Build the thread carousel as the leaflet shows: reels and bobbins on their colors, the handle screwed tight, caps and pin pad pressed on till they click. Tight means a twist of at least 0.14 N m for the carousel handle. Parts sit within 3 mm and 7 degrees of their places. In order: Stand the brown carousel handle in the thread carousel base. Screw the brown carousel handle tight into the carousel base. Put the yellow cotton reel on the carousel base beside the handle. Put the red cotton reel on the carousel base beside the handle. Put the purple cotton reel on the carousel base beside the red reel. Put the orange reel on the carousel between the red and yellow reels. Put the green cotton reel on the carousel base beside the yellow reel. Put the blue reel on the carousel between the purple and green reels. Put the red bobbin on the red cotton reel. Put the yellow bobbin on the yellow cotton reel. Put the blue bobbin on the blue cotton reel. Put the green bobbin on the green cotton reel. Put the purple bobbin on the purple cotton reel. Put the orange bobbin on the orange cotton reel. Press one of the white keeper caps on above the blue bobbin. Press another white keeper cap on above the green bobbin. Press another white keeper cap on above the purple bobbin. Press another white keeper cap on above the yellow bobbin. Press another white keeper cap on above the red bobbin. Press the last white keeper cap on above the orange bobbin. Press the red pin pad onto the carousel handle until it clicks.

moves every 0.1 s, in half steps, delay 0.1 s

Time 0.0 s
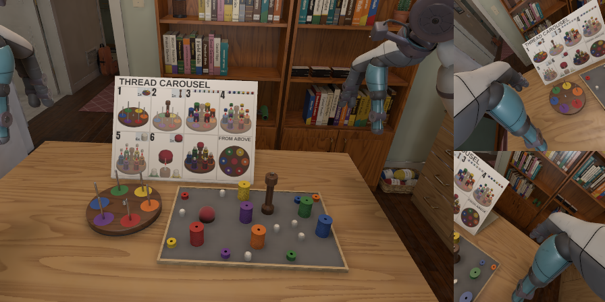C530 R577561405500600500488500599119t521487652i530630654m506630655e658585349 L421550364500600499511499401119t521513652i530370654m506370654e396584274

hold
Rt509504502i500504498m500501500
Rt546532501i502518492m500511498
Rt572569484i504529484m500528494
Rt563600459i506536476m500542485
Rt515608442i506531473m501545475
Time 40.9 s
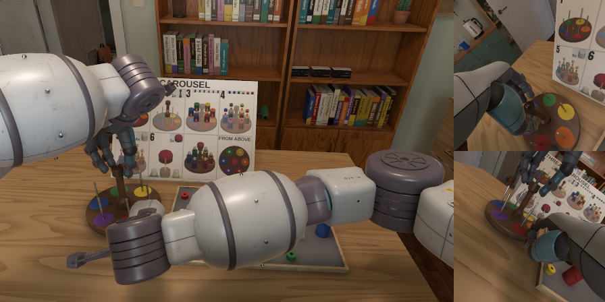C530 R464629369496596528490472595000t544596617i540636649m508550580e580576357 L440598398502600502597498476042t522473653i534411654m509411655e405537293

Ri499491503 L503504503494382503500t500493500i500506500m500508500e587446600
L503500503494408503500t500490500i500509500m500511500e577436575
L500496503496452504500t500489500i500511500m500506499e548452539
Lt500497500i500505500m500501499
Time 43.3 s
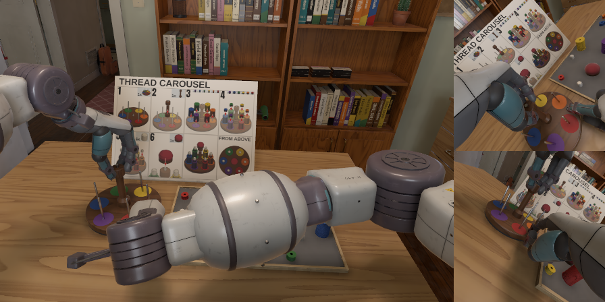C530 R464629369496596528489472595000t544596617i540636650m508550580e580577357 L440598398499600501450500413020t523463653i534423654m509422654e392546268

hold
Ri500492502 L497504503499500499500
hold
Lt498486496i499506498m500508497
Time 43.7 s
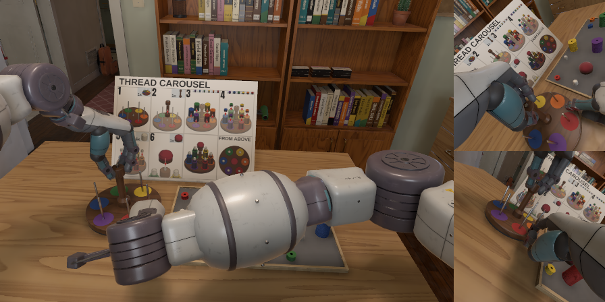C530 R464629369496596528490472595000t544596617i540636649m508550580e580577357 L440598398500600501448500414020t523463653i534423654m509422654e392546269

L497502503t499494499i499503499m500503499
Lt500501500i500499500m500499500
Ri499492503 L497502503499498499500
L496502502499496499500i500499500m500499500
L497502503500474500500t500500499i500499500m500499500
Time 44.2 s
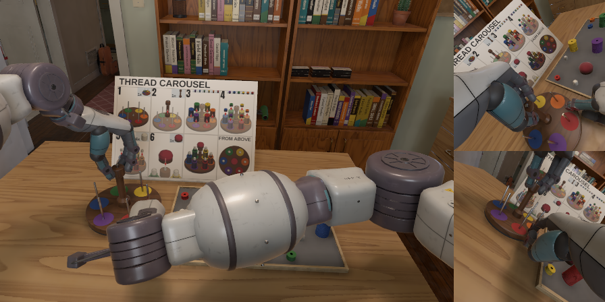C530 R464629369496596528490472595000t544596617i540636649m508550580e580577357 L440598398500600500449500414024t523466653i534421655m509421655e392546269

L499502501500448500500t500502500i500498500m500498500
L500500500500432500500t499506500i500493500m500493500
L501500501500426500500t499510500i499489500m500491500
L501500501501422501500t499507500i499491500
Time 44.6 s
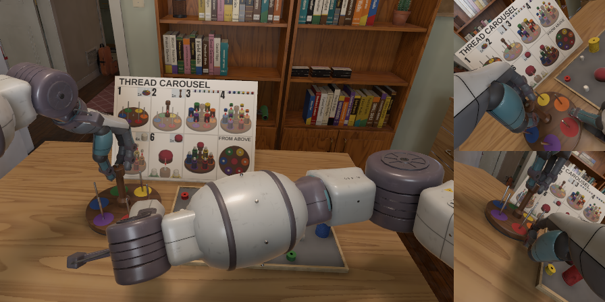C530 R464629369496596528490472595000t544596617i540636649m508550580e580577357 L439598398500600500476500403029t523467653i534418655m509418655e391545266

L501500501501422501500t499503500i499496500m500496500
L501502501501418501500
L503502503499410501500i500501500
L503504503499400501500e535474577
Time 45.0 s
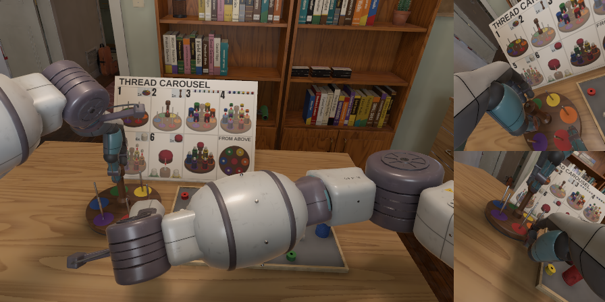C530 R464629369496596528490472595000t544596617i540636649m508550580e580577357 L439598397501600500539500408043t522474653i533410655m509411655e394542273

L502502504499392501500e548466595
L502502504499386501500
Ri499492503 L502502504497384503500e566474608
L503504503494382503500t500498500i500502500m500503500e574480611
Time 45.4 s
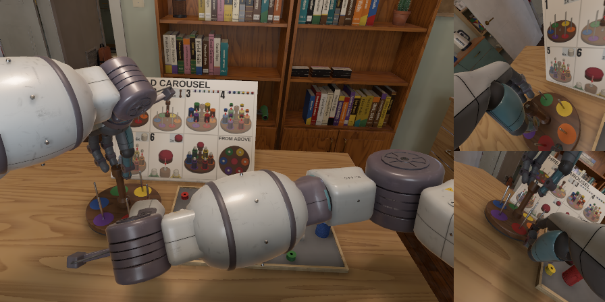C530 R464629369496596528490472595000t544596617i540636649m508550580e580576357 L440598398502600502592499461043t522474653i533411655m509411655e404537291

L503504503494382503500t500494500i500506500m500506500e583458602
L503504503494396503500t500491500i500509500m500509500e580438581
L500498503497438503500t500489500i500511500m500511500e557442548
Lt500491500i500505500m500505500
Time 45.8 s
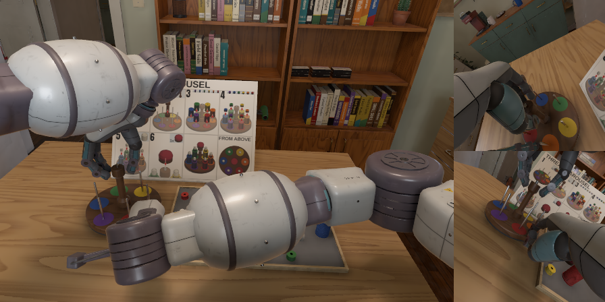C530 R464629369496596528489472595000t544596617i540636650m508550580e580576357 L440599398501600501594499535029t522467653i534418655m509418655e418528306

Lt500497500i500505500m500501499
Ri499493503 L499502501497502500500t500498499i500502499m500504498
Lt500491497i499505498m500507497
L500502500499516501500t500488497i499505498e495490490
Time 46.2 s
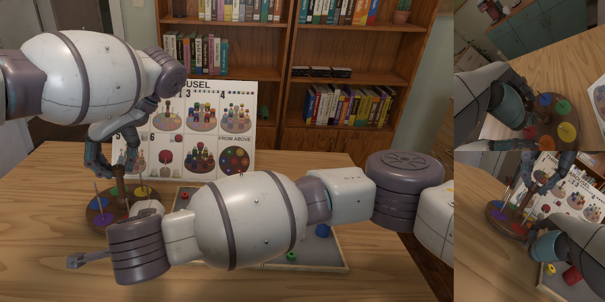C530 R464629369496596528490472595000t544596617i540636650m508550580e580576357 L440598398500600500593500538023t522465653i534422655m509420654e418527307

L500502500500556500500t500488497i499506499m499507498
Ri500493502 L500502500500596500500
Ri500494502 L499504499501614499500t500488497m500508498
L499504499501618499500t500486496i499507498e419544397
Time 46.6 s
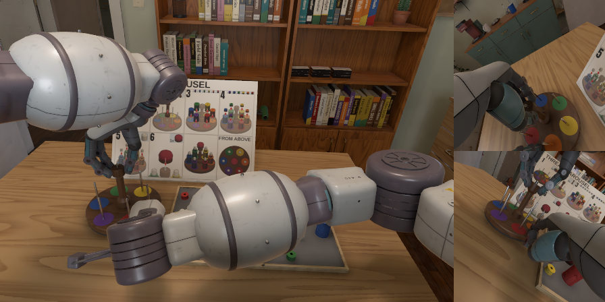C530 R464629369495596528489471595000t544596617i540636650m508550580e580576357 L440598398500600499600500493021t522463653i534423655m508421655e410527296

Ri499493502 L497504497501618499500t500484495m500509497
L496504499501614499500
L496502499501606499500
L496502499501598499500e459536421
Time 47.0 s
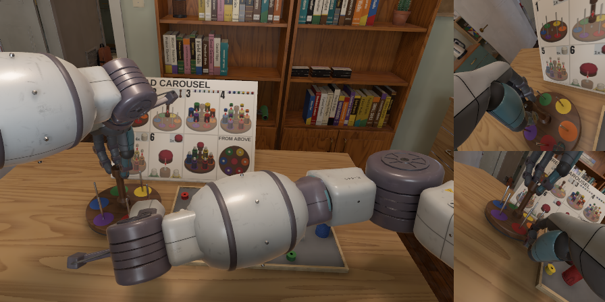C530 R464629369496596528489472595000t544596617i540636649m508550580e580577357 L440598398499600499563500423020t523464653i534424655m509422655e397537277

L494502500503590497500
L494502500501582496500e480520454
L494504500501578496500
L494504503500576497500
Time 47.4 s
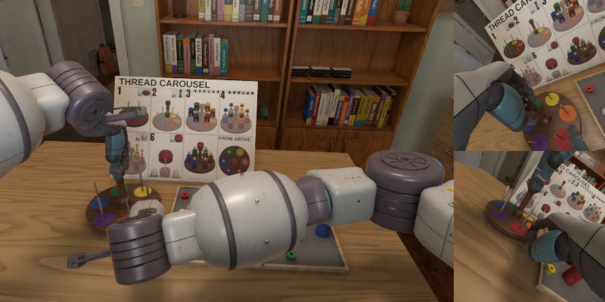C530 R464629369496596528489472595000t544596617i540636649m508550580e580577357 L440598398499600500506500400020t523463653i534424655m509422655e392541267

L494504503500574497500
L494502503500574497500
L494502503500560497500
L494502503500534497500e502520516
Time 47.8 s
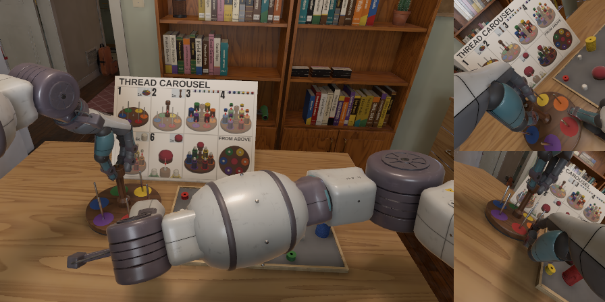C530 R464629369496596528489472595000t544596617i540636649m508550580e580577357 L440598398499600501456500410020t523463653i534423655m509422655e392545268

L494502503499512499500t499491498i499504499m500504499
Ri500492503 Lt500499500i500501500m500501500
L496500504499498499500t500501500i500499500m500499500
hold
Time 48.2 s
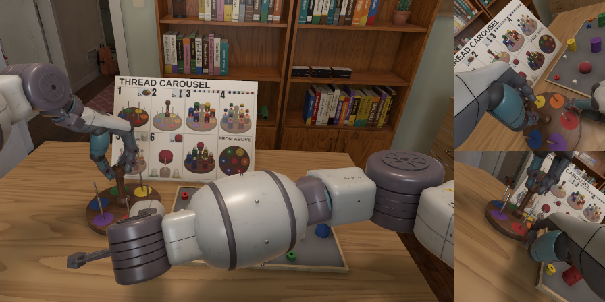C530 R464629369496596528489472595000t544596617i540636649m508550580e580577357 L440598398500600500447500415022t524464653i534423655m509421655e392546269

L496502502499484499500t499500500i500499500m500499500
L497502500500458500500t499500500i500499500m500499500
L499502501500436500500t499504500i500496500m500495500
Ri499493503 L501500501500426500500t499508500i499490499m500491500
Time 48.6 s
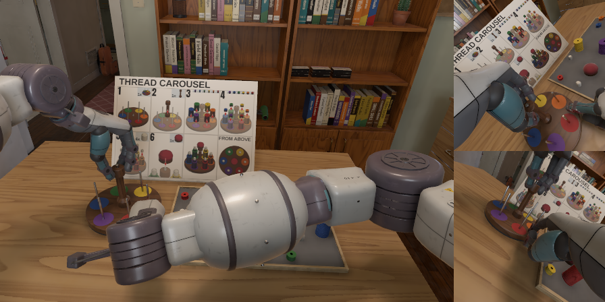C530 R464629369496596528490472595000t544596617i540636650m508550580e580576357 L439598398500600500459500409025t523466653i534420655m509420655e392546267

L501500501501424501500t499508500i499488499m500491500
L501502501501422501500t499505500i499493500
L501502501501420501500t499501500i500498500e514484532
L502502504500412500500i500501500
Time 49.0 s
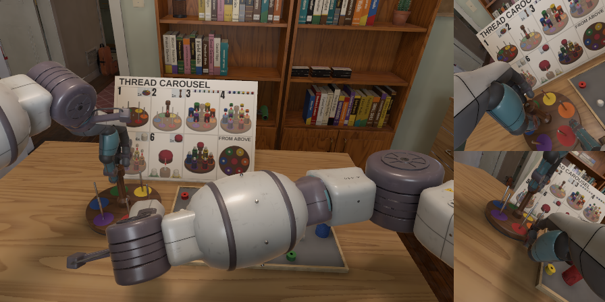C530 R464629368496596528490472595000t544596617i540636650m508550580e580577357 L439598397501600500518500402043t522474653i533409655m509411655e392543269

L502500504499404501500e530470567
Ri500493502 L503502503499396501500i500501500
L502502504499388504500e554464600
L502504504497384503500
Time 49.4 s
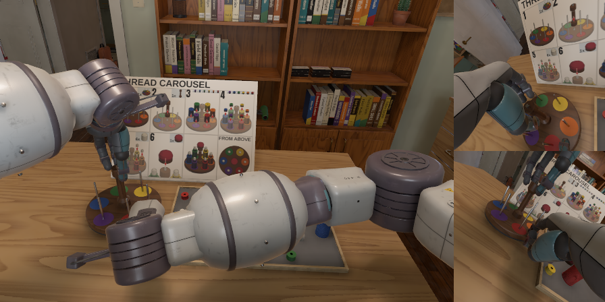C530 R464629369496596528490472595000t544596617i540636650m508550580e580576357 L440598398502600501570499429043t522473653i533410654m509410655e397540279

Ri499493502 L502502504497382503500t500499500m500502499e570480609
L503504503496382502500t500495500i500504500m500506499e577474605
L502504504494386503500t500492500i500507500m500509500e584452595
L502500504494420503500t500490500i500510500m500510500e564458566
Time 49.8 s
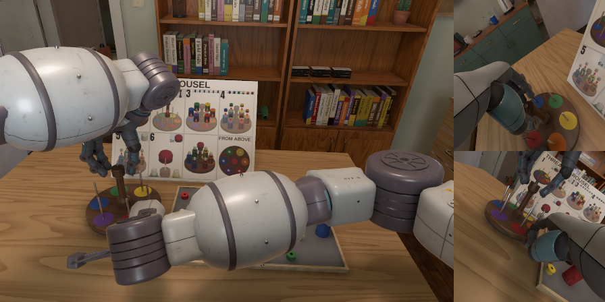C530 R464629369496596528490472595000t544596617i540636649m508550580e580577357 L440599398502600502600498503040t522472653i534412654m509412654e410535299

Lt500491500i500510500m500504500
L499500499t500497500i500505500m500501500
Lt500500499i500500499m500502499
Lt500494498i499501499m500505498
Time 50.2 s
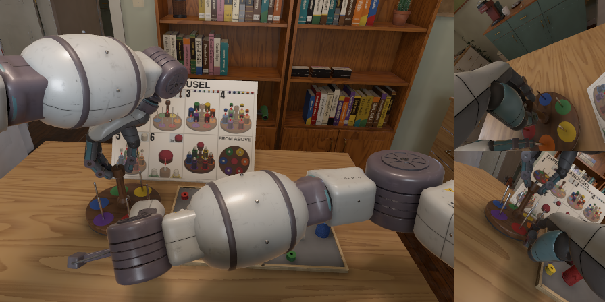C530 R464629369496596528489472595000t544596617i540636649m508550580e580577357 L440598398500600500593500537024t522465654i534422655m509419655e417530307

L500502500500504500500t500488497i499503499m500506498
L500502500500538500500t500489497
Ri499493503 L499502499500582500500t500488497i500505499m500506498e456492442
L499504499500610500500t500487497i500506499m500507498
